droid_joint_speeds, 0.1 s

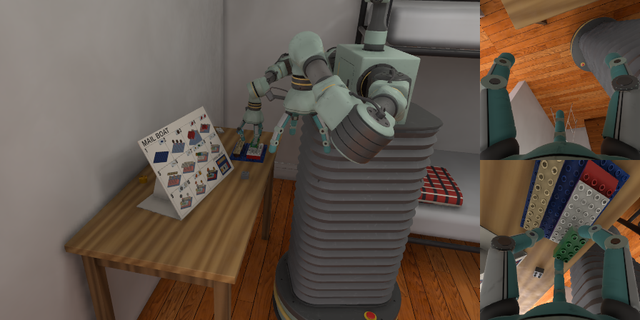R joints 65 66 -88 122 95 -92 -79, 384 -326 89, 5 -1 -100, -96 26 -5, 64, tips 0 -37 146, 37 19 147, -37 19 147. L joints 86 63 -55 140 -124 145 -67, 300 286 343, 0 0 -100, 0 -100 0, 142, tips 0 82 147, 71 -41 147, -71 -41 147. Torso joints 340. Base. Camera 483 1143 714, -3 -90 -44, -100 2 2

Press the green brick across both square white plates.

[-0.13, 0.05, 0.00, -0.11, -0.13, 0.17, -0.28, 0.66, 0.000, 0.000, 0.000, 0.000, 0.000, 0.000, 0.010, 0.000, 0.000, 0.00, 0.00, 0.00, 0.00, 0.00, 0.00, 0.00, 0.00, 0.000, 0.000, 0.000, 0.000, 0.000, 0.000, 0.000, 0.000, 0.000, 0.000, 0.000, 0.000, 0.00]
